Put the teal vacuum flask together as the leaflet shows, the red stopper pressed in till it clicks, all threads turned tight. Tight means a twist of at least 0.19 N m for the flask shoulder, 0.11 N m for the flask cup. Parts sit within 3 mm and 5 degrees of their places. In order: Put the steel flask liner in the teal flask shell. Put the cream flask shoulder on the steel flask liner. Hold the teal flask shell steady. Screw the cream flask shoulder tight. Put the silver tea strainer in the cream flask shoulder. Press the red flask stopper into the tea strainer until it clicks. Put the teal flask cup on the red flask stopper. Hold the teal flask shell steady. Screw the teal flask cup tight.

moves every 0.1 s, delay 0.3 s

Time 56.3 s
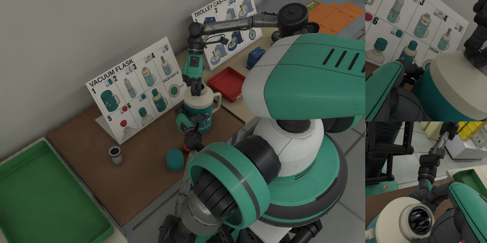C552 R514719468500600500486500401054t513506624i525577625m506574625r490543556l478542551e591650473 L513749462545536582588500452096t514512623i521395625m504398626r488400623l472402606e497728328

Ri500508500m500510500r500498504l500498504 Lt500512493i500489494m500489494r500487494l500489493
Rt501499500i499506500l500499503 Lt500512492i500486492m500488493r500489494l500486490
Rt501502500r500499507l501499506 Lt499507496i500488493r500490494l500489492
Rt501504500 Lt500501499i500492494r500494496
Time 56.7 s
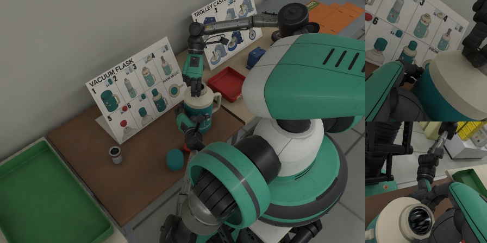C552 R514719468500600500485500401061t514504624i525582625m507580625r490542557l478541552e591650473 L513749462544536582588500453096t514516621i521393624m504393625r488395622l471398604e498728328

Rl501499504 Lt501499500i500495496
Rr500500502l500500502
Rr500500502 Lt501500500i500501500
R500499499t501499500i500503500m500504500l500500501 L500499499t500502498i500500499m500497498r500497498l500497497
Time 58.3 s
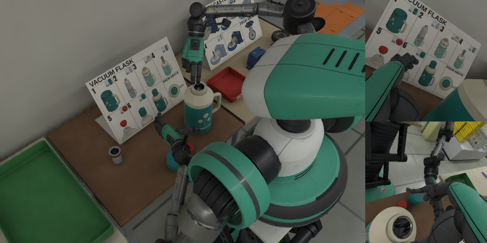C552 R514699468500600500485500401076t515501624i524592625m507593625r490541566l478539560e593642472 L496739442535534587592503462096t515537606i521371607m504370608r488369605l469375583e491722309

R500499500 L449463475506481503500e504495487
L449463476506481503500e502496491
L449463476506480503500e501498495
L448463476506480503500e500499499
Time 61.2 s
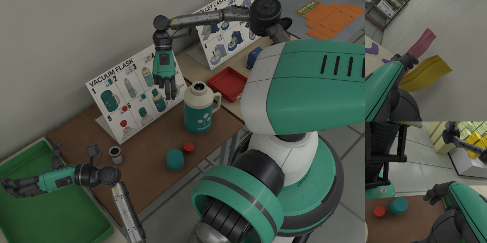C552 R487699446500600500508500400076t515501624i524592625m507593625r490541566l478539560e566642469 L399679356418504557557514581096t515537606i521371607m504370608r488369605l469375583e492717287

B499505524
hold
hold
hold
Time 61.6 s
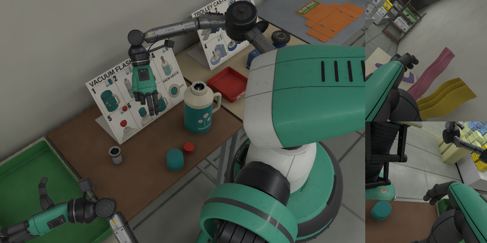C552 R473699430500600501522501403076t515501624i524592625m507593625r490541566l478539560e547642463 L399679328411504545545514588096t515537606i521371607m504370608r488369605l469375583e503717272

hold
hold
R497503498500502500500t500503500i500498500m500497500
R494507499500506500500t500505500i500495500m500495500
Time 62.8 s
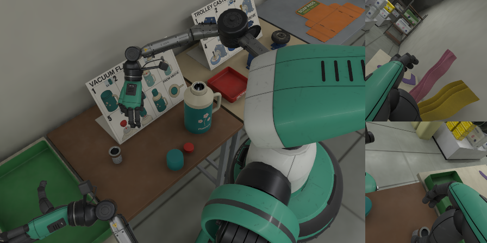C552 R460716427501600500480500402061t515510624i524586625m507585625r490540566l479539559e541647462 L400679327411504544545514588096t515537606i521371607m504370608r488369605l469375583e504717271

R464545493500533502500
R467544493501531502500i500501500
R473538494501526502500
R479530496501520502500
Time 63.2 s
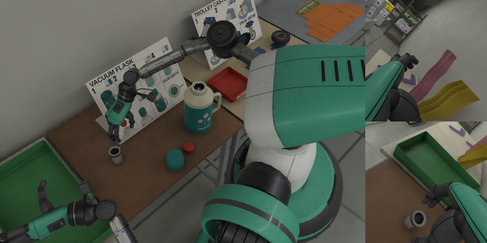C552 R446733424502600500440501420061t515509624i524584625m507585626r490540566l478539560e534654457 L400679327411504544545514588096t515537606i521371607m504370608r488369605l469375583e504717271

R486521498501513501500
R492513498501507501500
R497507499
hold
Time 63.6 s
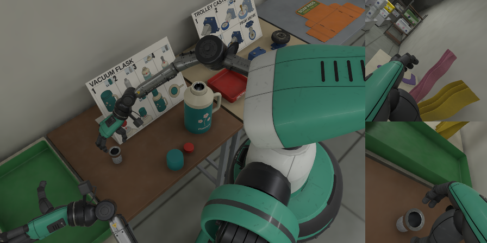C552 R433750422501600500413500450062t515508624i524585625m507586625r490540566l478539560e525660448 L399679327411504544545514588096t515537606i521371607m504370608r488369605l469375583e504717271

hold
hold
R500503499
R500507499
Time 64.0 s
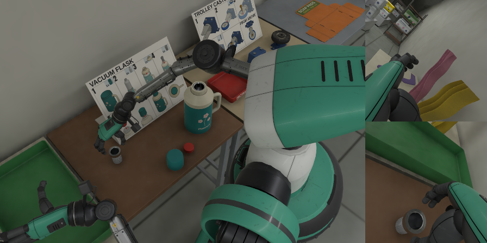C552 R432753421500600500412500453062t515508624i524585625m507586625r490540566l478539560e523662445 L400679327411504545545514588096t515537606i521371607m504370608r488369605l469375583e504717271

R501511498
R500513499500501500500t500503500i500497500m500497500
R500512499i500499500m500499500l501500499
R500508500500500500500t500508500i500496500m500497500r500500498l501500498
Rt500503500m500497500r500500499l501500500
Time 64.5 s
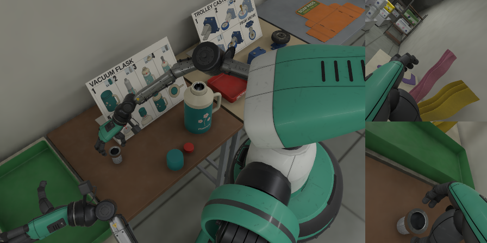C552 R432756421500600500412500453062t515508624i524585625m507586625r490540566l478539560e523664444 L400679327411504545545514588096t515537606i521371607m504370608r488369605l469375583e504717271

Rt500505500i500497500l500500499
Rt500499500i500499500r500500501l500500501
Rt500504500i500495500m500495500
R500500500i500495500
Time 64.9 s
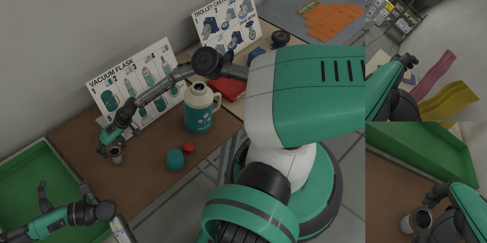C552 R432760421500600500411500454053t515514624i524582625m507583625r490540565l479539559e523667443 L400679327411504545545514588096t515537606i521371607m504370608r488369605l469375583e504717271

Rt500504500i500495500m500495500
Rt500504500i500495500m500495500
Rt500504500i500495500m500495500
Rt500499500i500499500m500498500
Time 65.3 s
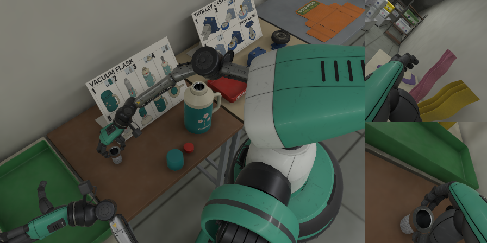C552 R432760421500600500411500454045t515517624i524577625m506577625r490540566l479539560e523667443 L400679327411504545545514588096t515537606i521371607m504370608r488369605l469375583e504717271

Rt500505499i500498499r500500499l500500499
Rt500512498i499496499m500497499r500500497l500500497
Rt501517497i499494499m500495498
Rt501515497m500494498r500500497l501500497
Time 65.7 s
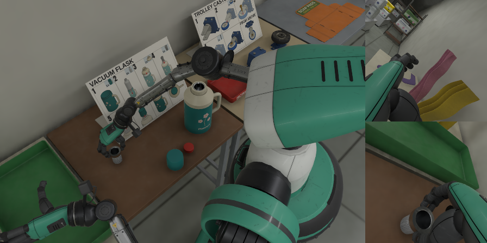C552 R432760421500600500411500454043t515517625i524574626m506574625r490540566l479539560e523667443 L400679327411504545545514588096t515537606i521371607m504370608r488369605l469375583e504717271

Ri499492499m500492498r500500497l501501498
Rl501501498
Rr500500497l500500498
Rt501514498r500500497l500500498
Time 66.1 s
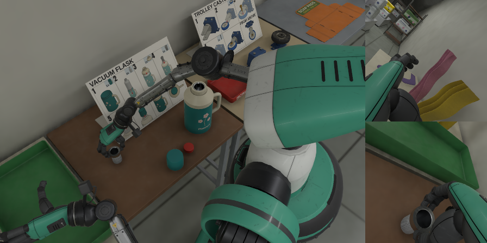C552 R432760421500600500411500454040t515519624i524575625m507575625r490540562l479539556e523667443 L400679327411504545545514588096t515537606i521371607m504370608r488369605l469375583e504717271

hold
R501498500r500501497l500501498
R501495500
R504488502500499500500
R509481505500497500500r499501499l500501499
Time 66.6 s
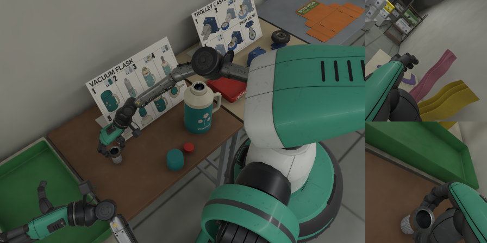C552 R432760421500600500411500454040t515519624i524574625m507574625r490540559l479540553e523667443 L400679327411504545545514588096t515537606i521371607m504370608r488369605l469375583e504717271

R517473510500494500500e517480523
R526466514500490500500
R533461519499487500500r500501499
R539459522499485499500
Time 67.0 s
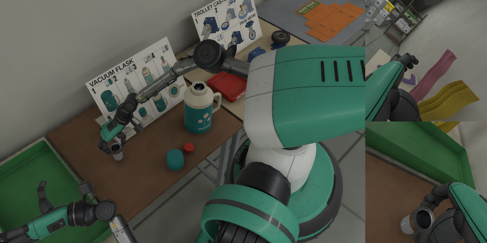C552 R435754422500600501413500451040t515519624i524574625m507574625r490542557l478541552e524662446 L399679327411504545545514588096t515537606i521371607m504370608r488369605l469375583e504717271

R543459524499484499500
R544459524499484499500
R544459524500483499500
R544458524500483499500
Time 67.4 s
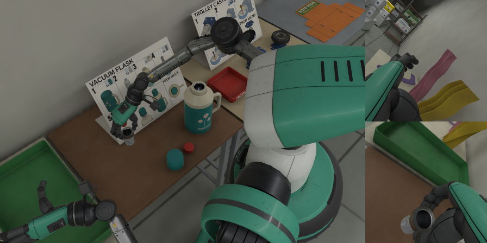C552 R449737431499600501424500435040t515519624i524574625m507574625r490542556l478542551e537653460 L400679327411503545545514588096t515537606i521371607m504370608r488369605l469375583e504717271

R544459525499483499500
R544459524499483498500
R544460524499483498500
R544460525500484499500
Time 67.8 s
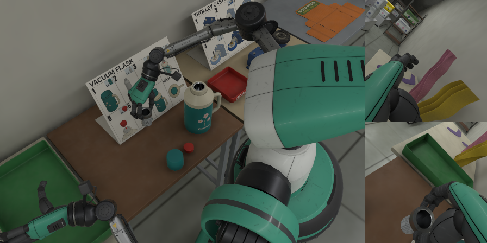C552 R468720441499600501441500419040t515519624i524574625m507574625r490542556l478542551e557646470 L400679327411503545545514588096t515537606i521371607m504370608r488369605l469375583e504717271

R545464526500483499500
R547470527500482498500
R548478527499481498500
R549488528499481499500
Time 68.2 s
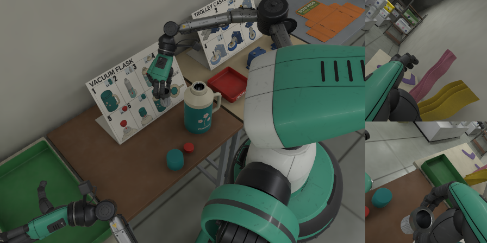C552 R486703452498600501462500407040t515519624i524574625m507574625r490542556l478542551e573644474 L400679327411503545545514588096t515537606i521371607m504370608r488369605l469375583e504717271

R544496526499483499500
R536502521499487498500e517503499
R525505515499491498500
R514506509499494499500
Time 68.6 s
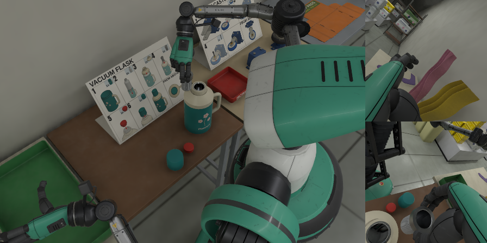C552 R507696464499600500488500401040t515519624i524574625m507574625r490542556l478542551e586646475 L400679327411503545545514588096t515537606i521371607m504370608r488369605l469375583e504717271

R507505504
R502502502500499499500
hold
R500500500
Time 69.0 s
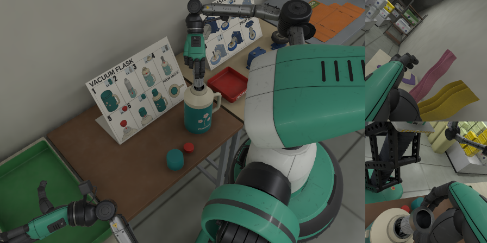C552 R516698469499600498500498400040t515519624i524574625m507574625r490542556l478542551e592648475 L400679327411503545545514588096t515537606i521371607m504370608r488369605l469375583e504717271

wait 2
R500501500
R500502500
R500503500501500500500
R500505499
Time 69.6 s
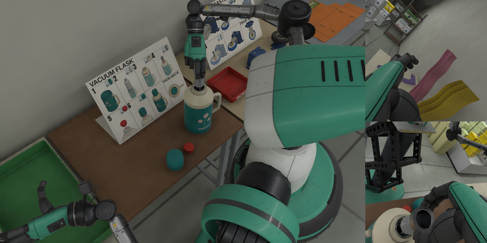C552 R516698469500600498500498400040t515519624i524574625m507574625r490542556l478542551e592648475 L400679327411504545545514588096t515537606i521371607m504370608r488369605l469375583e504717271

R500508499501500500500
R500513500
R500518500
R501521500t502515497m499493498l500500499
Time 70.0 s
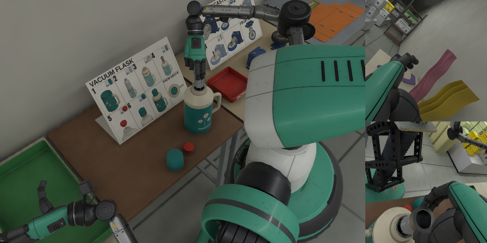C552 R516700469500600499500499400040t515519624i524574625m507574625r490542556l478542551e592649475 L400679327411504545545514588096t515537606i521371607m504370608r488369605l469375583e504717271

R501522500
R500521500
R500518500
R500513500
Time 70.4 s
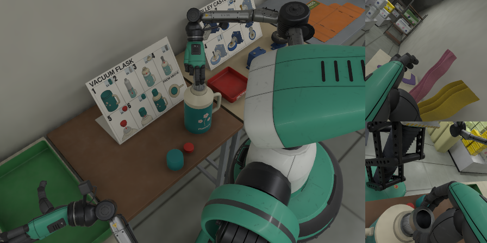C552 R516706469501600500500500400040t515519624i524574625m507574625r490542556l478542551e591650475 L400679327411504545545514588096t515537606i521371607m504370608r488369605l469375583e504717271

R500508500
R500504500
hold
Rt500507499i500496499m500497499
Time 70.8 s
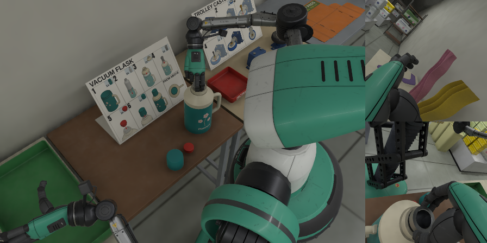C552 R516715469501600500501500400040t516519624i523574625m506574625r490543556l478542551e591652476 L400679327411504545545514588096t515537606i521371607m504370608r488369605l469375583e504717271

Rt500501500i500501500m500500501
Rt500499500m500501500
Rt500499500i500502500m500502500
Rt500498500i500502500m500503500
Rt500498500i500503500m500504500
Rt500497500i500503500m500505501
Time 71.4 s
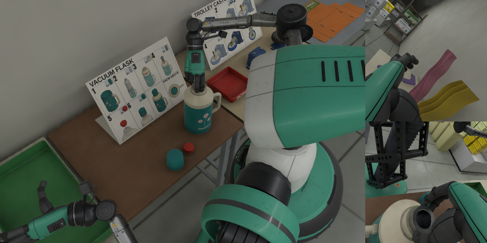C552 R516715469500600500501500400042t516517624i524575625m506574625r490543556l478542551e590652476 L400679327411504545545514588096t515537606i521371607m504370608r488369605l469375583e504717271

Rt500497500m500506501
Rt500498500m500506501
Rm500506501
R500499499t500496500i500505500m500511501r500498502l500499501
R500496499t500495500i500506500m500507500r500498506l501498505
R500489500t499496500m500503500r500500505l501499504
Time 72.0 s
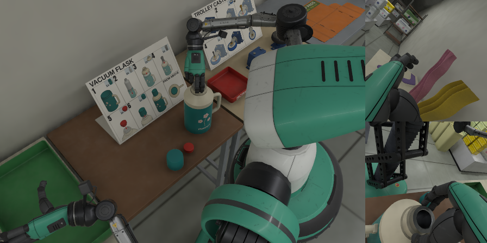C552 R516716469500600500501500400050t516513624i524579625m506579624r490543556l478542551e590652476 L400679327411504545545514588096t515537606i521371607m504370608r488369605l469375583e504717271

R500482500r500499504l501499506
R500475500i500501500r500500502
R500471500r500500502l500499504
R500472500r500500502l500500502
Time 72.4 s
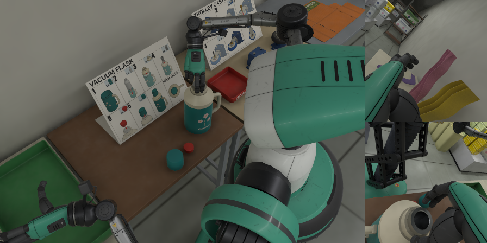C552 R516714469500600500501500400061t516509624i524584625m506587625r490541561l478540554e591652475 L400679327411504545545514588096t515537606i521371607m504370608r488369605l469375583e504717271

R500479500r500500502
R500488500r500500502
Rr500500502l501500501
R500499500
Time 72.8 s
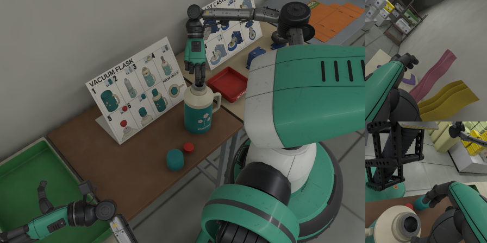C552 R516701469500600500500500400062t515509624i524585625m506586625r490541564l478539559e592650475 L400679327411503545545514588096t515537606i521371607m504370608r488369605l469375583e504717271

hold
hold
R499500496500496501500t500502500i500499500
R497501491500491501500t500507500i500496500m500497500r500500499l500500499e492494500
R495503483500482500500t500502500i500499500m501499500r500499500l500499500
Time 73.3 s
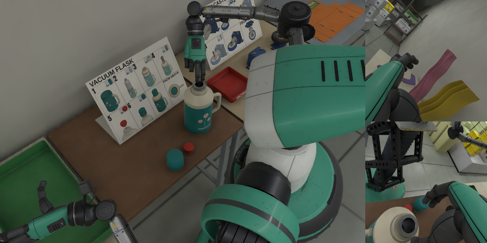C552 R516700469500600500500500400062t515508624i524585625m506586625r490541566l479539560e592650475 L400679327411504545545514588096t515537606i521371607m504370608r488369605l469375583e504717271

R492505474500473500500t500507500i500496500m500496500r500500499l500500499
R489508464500463500500t500498500i500501500m500499500r500500501l500500501
R487510458500456500500
R486517456500454500500t500496500e449489492
